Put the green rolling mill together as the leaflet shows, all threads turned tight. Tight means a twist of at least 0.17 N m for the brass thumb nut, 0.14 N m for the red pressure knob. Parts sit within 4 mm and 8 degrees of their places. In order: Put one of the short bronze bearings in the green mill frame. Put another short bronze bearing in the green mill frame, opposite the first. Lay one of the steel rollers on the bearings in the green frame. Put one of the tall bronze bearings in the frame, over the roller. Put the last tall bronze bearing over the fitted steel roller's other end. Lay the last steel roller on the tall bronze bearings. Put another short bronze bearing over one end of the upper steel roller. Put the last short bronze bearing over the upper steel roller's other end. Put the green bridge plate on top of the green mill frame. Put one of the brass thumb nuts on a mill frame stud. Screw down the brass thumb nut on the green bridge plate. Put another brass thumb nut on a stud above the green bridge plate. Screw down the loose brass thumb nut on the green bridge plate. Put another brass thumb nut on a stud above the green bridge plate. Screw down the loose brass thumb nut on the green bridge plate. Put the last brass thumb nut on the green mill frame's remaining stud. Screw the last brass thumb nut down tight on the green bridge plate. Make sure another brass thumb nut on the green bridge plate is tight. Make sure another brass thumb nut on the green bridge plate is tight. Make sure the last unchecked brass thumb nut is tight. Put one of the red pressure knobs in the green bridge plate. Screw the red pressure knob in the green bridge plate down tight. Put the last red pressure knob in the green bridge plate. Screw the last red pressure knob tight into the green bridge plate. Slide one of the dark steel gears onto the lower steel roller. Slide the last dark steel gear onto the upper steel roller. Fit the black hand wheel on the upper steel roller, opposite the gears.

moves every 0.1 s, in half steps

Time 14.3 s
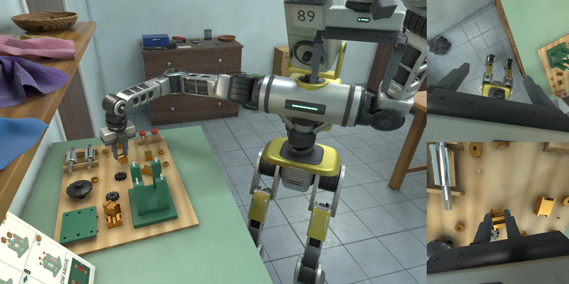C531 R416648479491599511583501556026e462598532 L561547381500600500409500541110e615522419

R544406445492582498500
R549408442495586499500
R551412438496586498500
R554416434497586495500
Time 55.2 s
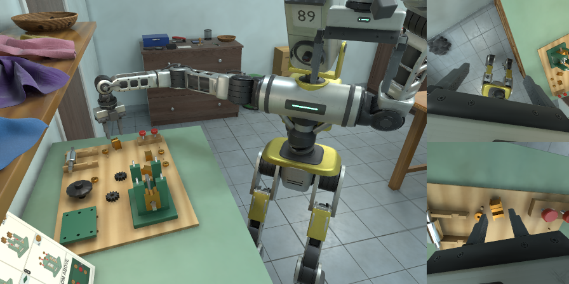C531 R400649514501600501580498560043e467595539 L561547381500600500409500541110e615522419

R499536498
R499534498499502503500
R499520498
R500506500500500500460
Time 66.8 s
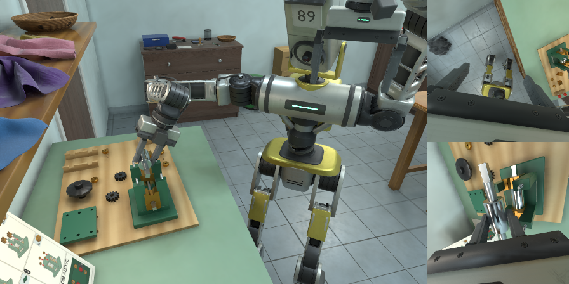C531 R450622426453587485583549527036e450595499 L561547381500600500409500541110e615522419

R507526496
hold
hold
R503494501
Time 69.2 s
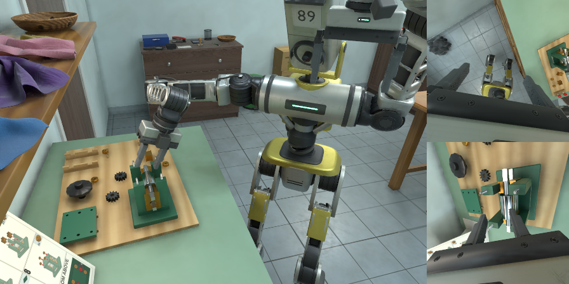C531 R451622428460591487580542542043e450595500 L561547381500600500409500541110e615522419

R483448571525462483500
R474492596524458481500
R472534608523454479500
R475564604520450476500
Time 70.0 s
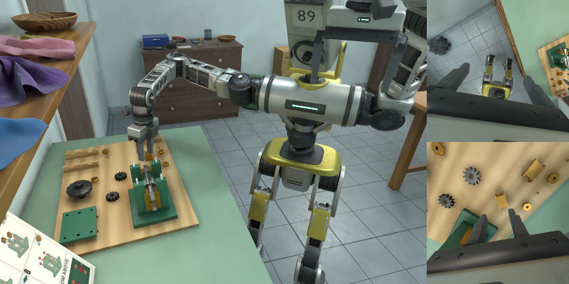C531 R441643467497600499537502593043e465582536 L561547381500600500409500541110e615522419

R497558525504480491500
R501532509502490496500
hold
hold
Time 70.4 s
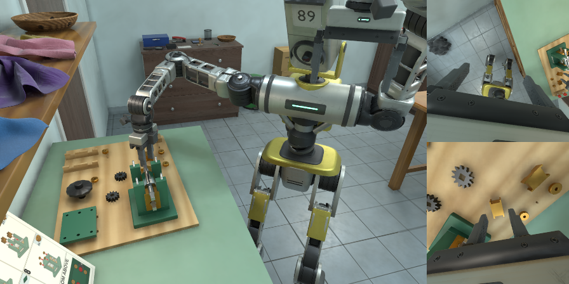C531 R441649469500600500531500595043e465581536 L561547381500600500409500541110e615522419

hold
hold
R497516499
R497532499
R500536500
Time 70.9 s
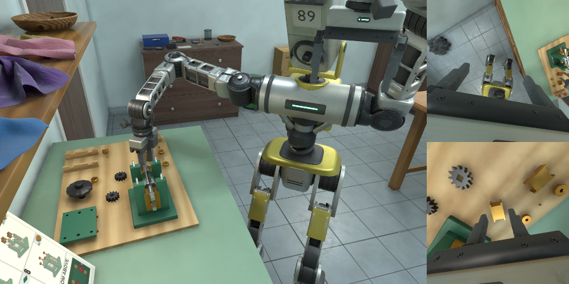C531 R441654469500600500531500595043e464581535 L561547381500600500409500541110e615522419

R500532500500502500500
R498518501
R500506500500500500460
R500500500500500500460
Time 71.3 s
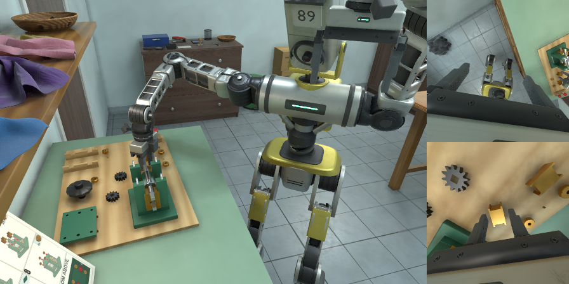C531 R441657469500600500532500595029e463582534 L561547381500600500409500541110e615522419

R500500500500500500460
R500500500500500500490
R500494500500500500490
R501470497500496500490
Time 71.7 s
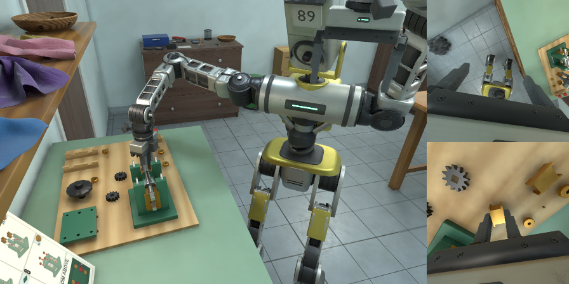C531 R441656469500600500532500595026e464582534 L561547381500600500409500541110e615522419

R501440490500490500500
R507412470500480500500
R514394449500474500500
R518394430500470500500
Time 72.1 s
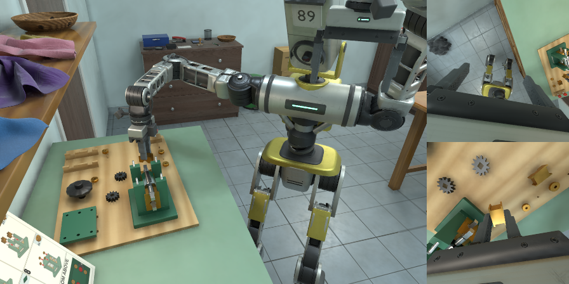C531 R443636461500600500516500599026e462583532 L561547381500600500409500541110e615522419

R521402419500470500500
R524410408500470500500
R526420400500470500500
R529438391500470500500e467516365 Le499500498
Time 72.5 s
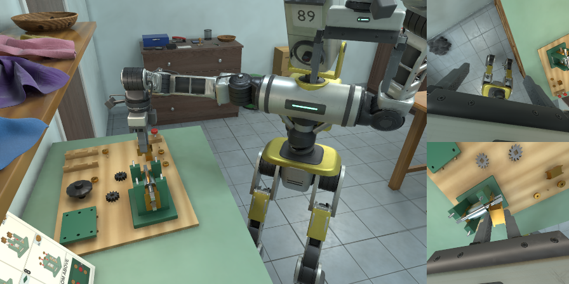C531 R447619443500600500495500600026e452591510 L561547381500600500409500541110e615522419

R531460385500470500500e482486375 Le498500497
R529490391498472501500e495474400 Le500500500
R525522407498476501500e502480426
R514544442500482500500e503494458
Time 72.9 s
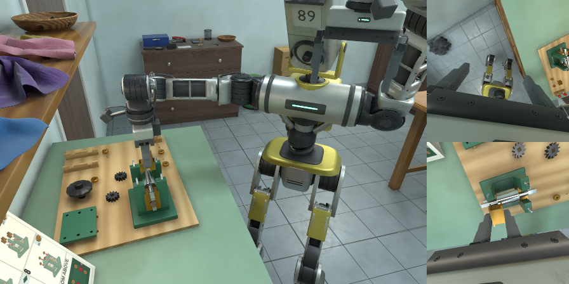C531 R454617418500600500473500596026e450587486 L561547381500600500409500541110e615521419

R506552475499488498500e500508493
R501536495497494499500
hold
R500502500
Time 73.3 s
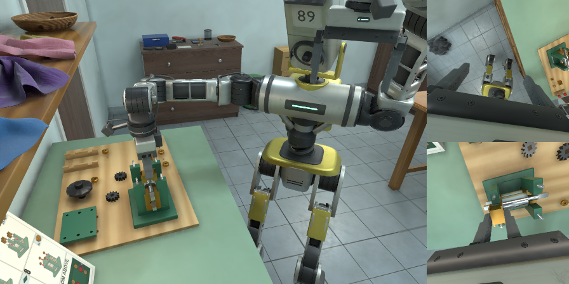C531 R455623416500600500469500595026e450589485 L561547381500600500409500541110e615522419

hold
hold
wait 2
R501500502502500499500
R501504502
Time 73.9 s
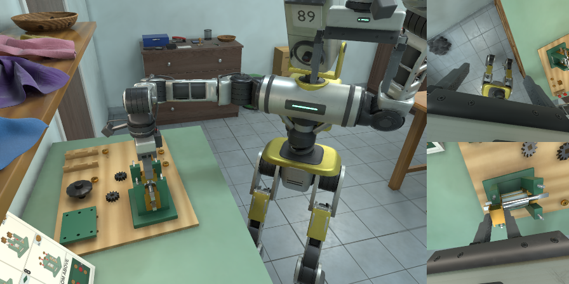C531 R455623416500600500469500595026e450589485 L561547381500600500409500541110e615522419

R500508500
R500510500
R501510502
R500510500
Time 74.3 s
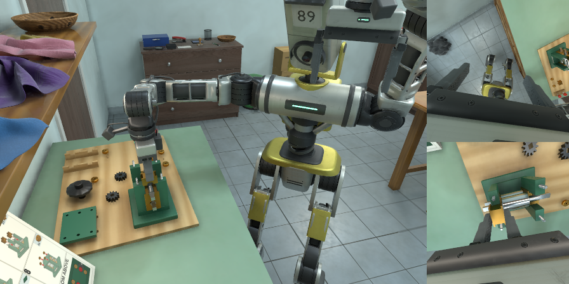C531 R455626417501600500469500595026e450589486 L561547381500600500409500541110e615522419

R500508500
R500508500499500498500
R500510500
R500510500
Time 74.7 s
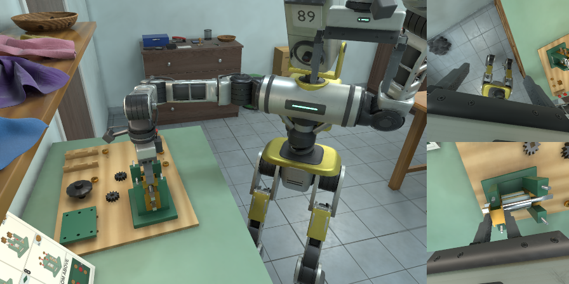C531 R455628416501600500469500595026e450590486 L561547381500600500409500541110e615522419

R500510500498500501500
R500508500
R500508500
R500510500
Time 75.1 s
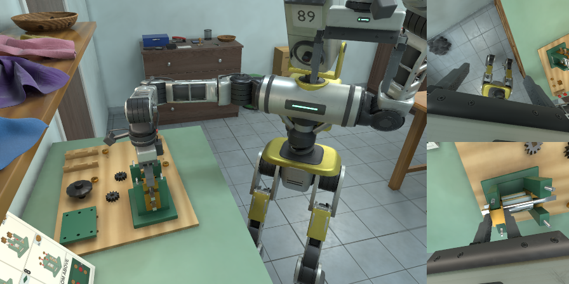C531 R455630416501600499469501595026e450591487 L561547381500600500409500541110e615522419

R500510500
R500508500
R500508500
R500508500
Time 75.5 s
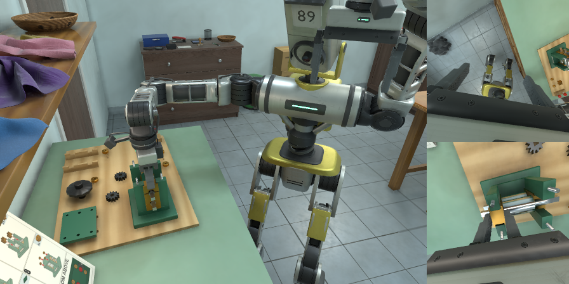C531 R455632416501600499469501595026e450592487 L561547381500600500409500541110e615522419

hold
hold
R502500499500500500510
R502500499500500500507
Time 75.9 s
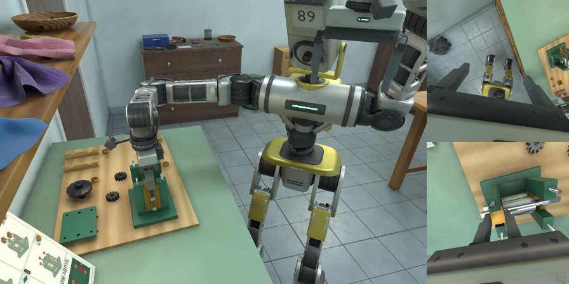C531 R455633416501600499469501595037e450592487 L561547381500600500409500541110e615522419

hold
hold
R500496500
R500478500
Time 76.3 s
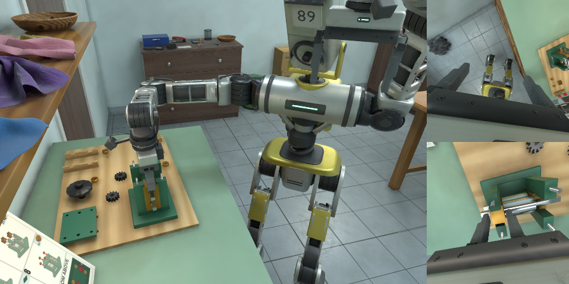C531 R455633416501600499469501595033e450592487 L561547381500600500409500541110e615522419

R499456505500506500500
R494442525500522500500
R488438549502540499510
R481454580502552499500
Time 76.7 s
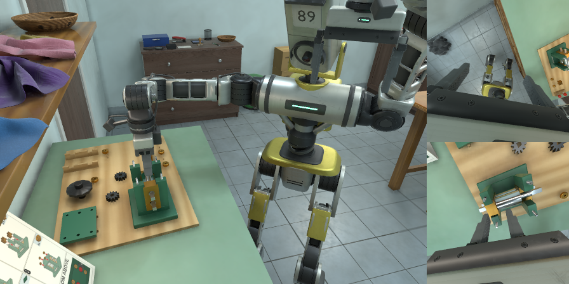C531 R454621422501600499485501599037e450589491 L561547381500600500409500541110e615522419

R476476603500556500500
R474496614500558500500
R473512617502558499500
R473524613502558499500
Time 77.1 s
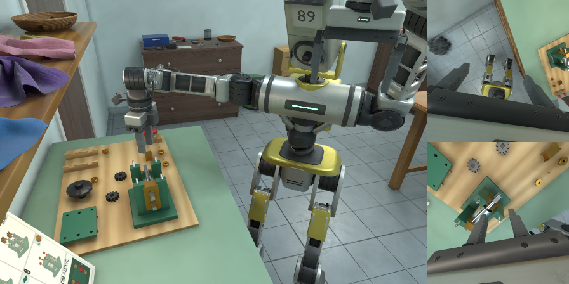C531 R448619446501600499529501596043e453589514 L561547381500600500409500541110e615522419

R475534609503560501500
R477544608503560501500e551502600
R476552603500558500500e560502590
R476560599500558500500e562502582
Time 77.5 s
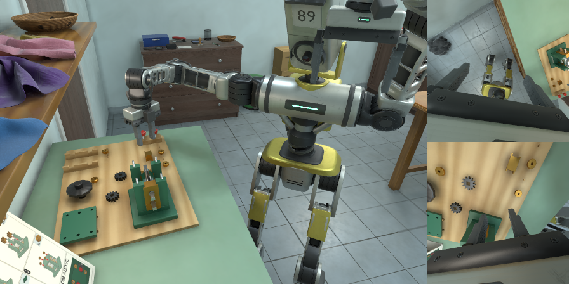C531 R442629470500600499569500573043e465589537 L561547381500600500409500541110e615522419

R478564598502558499500
R478566591500556500500
R482566581501552502500
R488556554501536502500
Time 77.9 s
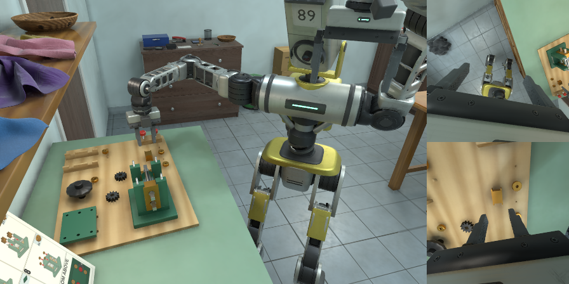C531 R438644490500600500593500537043e478588550 L561547381500600500409500541110e616521419

R494542525500518500500
R497524507
R500508500500502500500
hold
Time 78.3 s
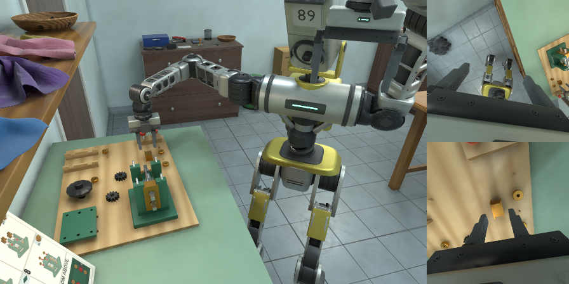C531 R437650493500600500596500529043e480588551 L561547381500600500409500541110e615521419

R500498500
hold
hold
R500516500
R500532500e495508496
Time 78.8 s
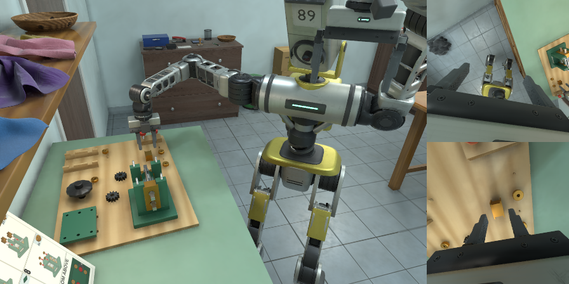C531 R437651494500600500596500529043e479588551 L561547381500600500409500541110e615521419

R497536499500498500500e496508498
R497532499e496504498
R500520500
R502506499500500500460
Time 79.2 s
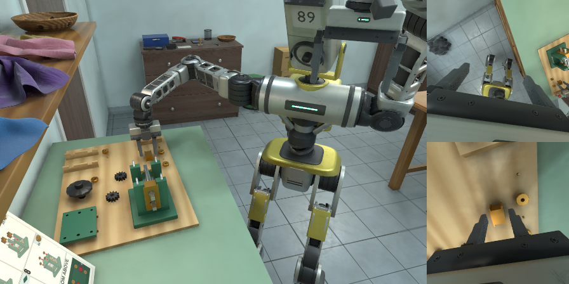C531 R437657494500600500596500530043e478589551 L561547381500600500409500541110e615522419

R500500500500500500460
R500498500500500500474
hold
R500494500500502500500
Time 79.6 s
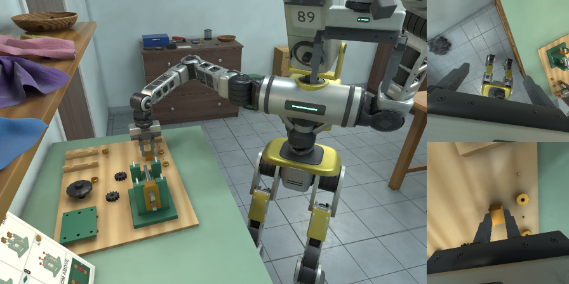C531 R437657493500600500596500529026e478589551 L561547381500600500409500541110e615522419

R501472497500510500500
R503446486500522500500
R508424460500544500500
R512412434500564500500e462506469
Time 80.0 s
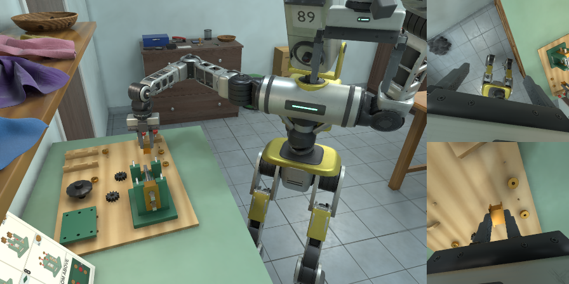C531 R438644487500600500600500504026e477588549 L561547381500600500409500541110e615522419

R517414417502572499500
R518420407500574500500
R520426401500574500500
R519430397500574500500
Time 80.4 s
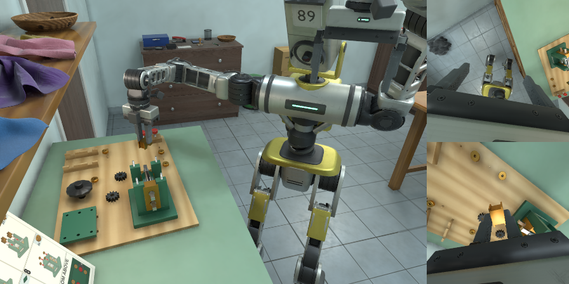C531 R442626466500600500587500450026e464588536 L561547381500600500409500541110e615521419

R520438394500574500500
R522446393500574500500
R521468396500570500500
R518496407500562500500
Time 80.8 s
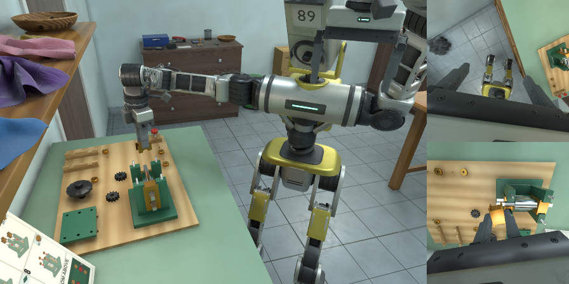C531 R447617443501600500549500413026e453588513 L561547381500600500409500541110e615521419

R511524442500546500500
R504540476498530501500
R502528496498514501500
hold
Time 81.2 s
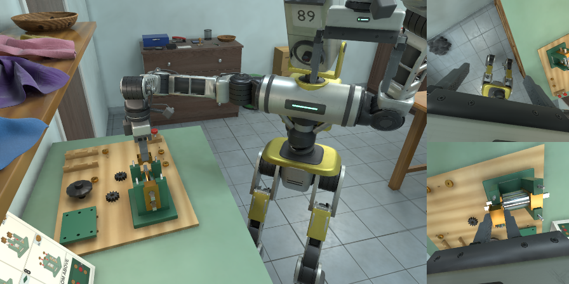C531 R448623438500600500531500405026e451590507 L561547381500600500409500541110e615521419

R500500500
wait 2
R499500498
R498502497
R499506498
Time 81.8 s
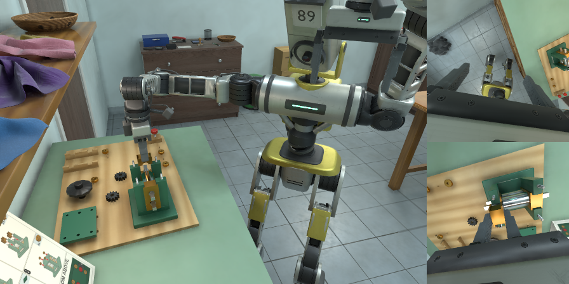C531 R448624438500600500532500405026e451590506 L561547381500600500409500541110e615521419

R498508501
R498508501
R500508500
R500510500
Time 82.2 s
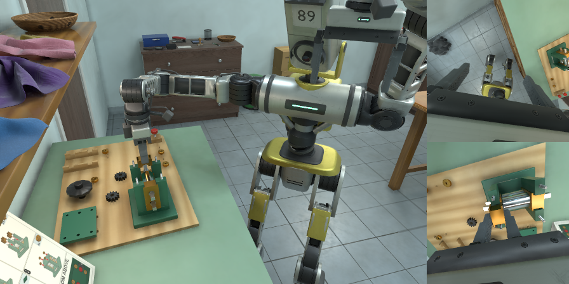C531 R447625438500600500532500405026e451590507 L561547381500600500409500541110e615521419

R500512500
R500512500
R500510500
R500510500501500502500
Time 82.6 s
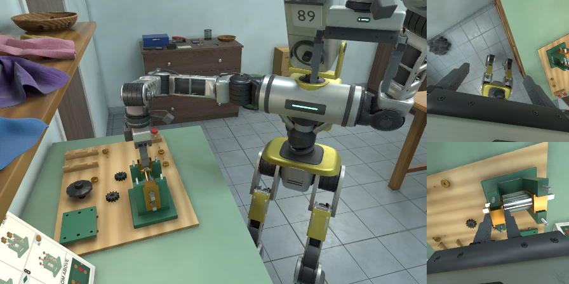C531 R447628438500600500532500405026e451590507 L561547381500600500409500541110e615522419

R500510500
R500508500
R500508500
R500510500
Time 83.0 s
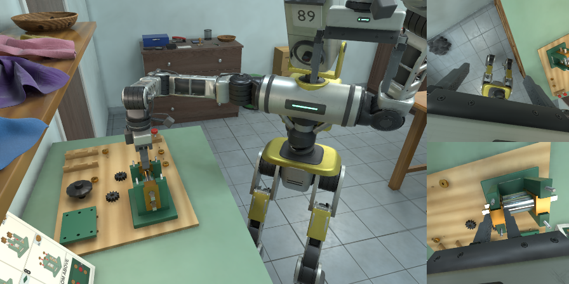C531 R447630438500600501532501405026e451591508 L561547381500600500409500541110e615521419

R500510500
R500508500
R500508500
R500506500
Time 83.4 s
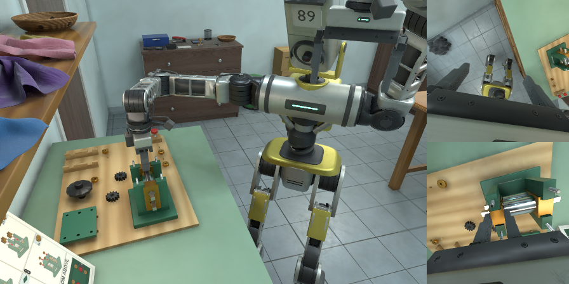C531 R447633438500600501532501405026e451591508 L561547381500600500409500541110e615521419

hold
hold
hold
R499500498500500500510
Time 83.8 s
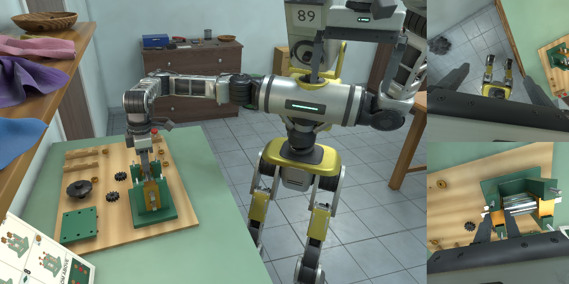C531 R447633438500600501532501405030e451591508 L561547381500600500409500541110e615521419

R499500498500500500507
R500500500
hold
R500486500
R500464500500496500500
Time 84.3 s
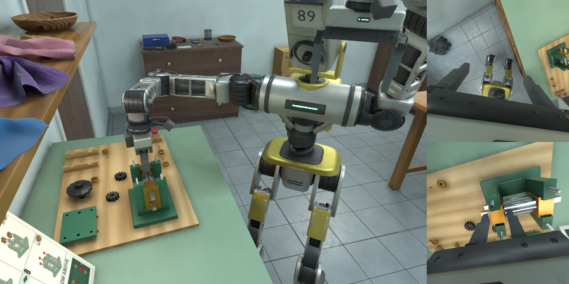C531 R447633438500600501532501405036e451591508 L561547381500600500409500541110e615521419

R490446492498480501500
R469436477499458503500e494486464 Le498500501
R443450457500440504540
R419480437500428504540
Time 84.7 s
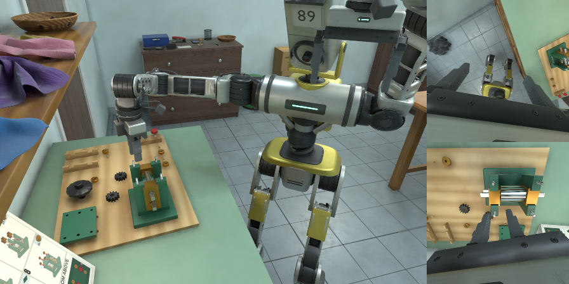C531 R443621434498600499552500415033e450588500 L561547381500600500409500541110e615522419

R408516425500422504540
R406544426501420506537
R412566432502418508500
R419580437501418509500
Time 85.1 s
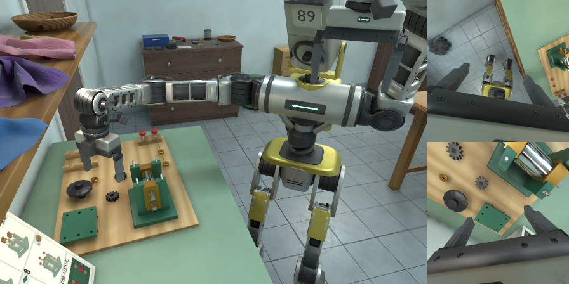C531 R421627417496600499594504466102e450590482 L561547381500600500409500541110e615521419

R429584445501424509500
R439582453502432508500
R447578460502438508500
R462570472502454508500
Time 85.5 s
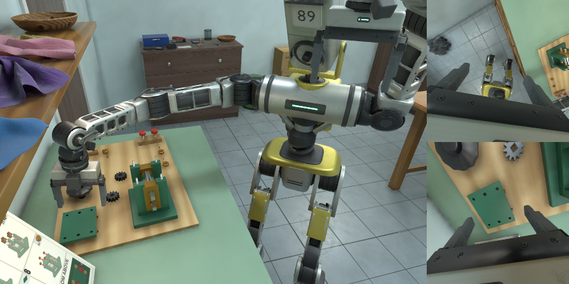C531 R407645406492600497598508519102e455594465 L561547381500600500409500541110e615521419

R476558484501472506500
R487534494499486503500
hold
hold
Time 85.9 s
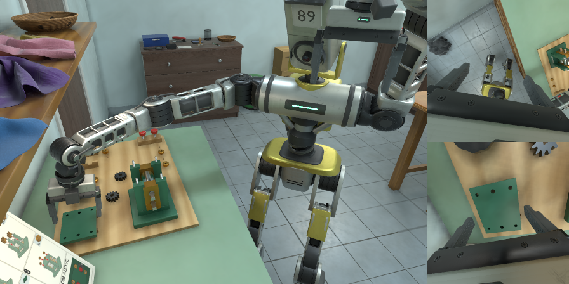C531 R404652404490599496594510532102e457596460 L561547381500600500409500541110e615522419

hold
R500516500
R497530499
R496534498
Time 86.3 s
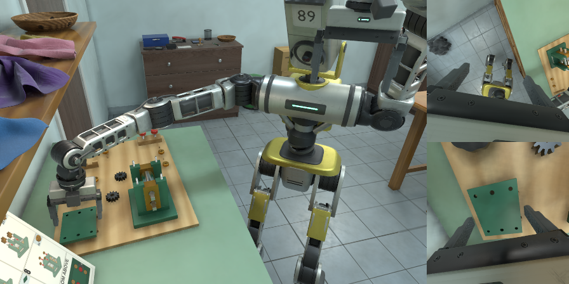C531 R403656404490599496594511532102e458598459 L561547381500600500409500541110e615522419

R498532497
R500520500
R500506500500500500460
R500500500500500500460
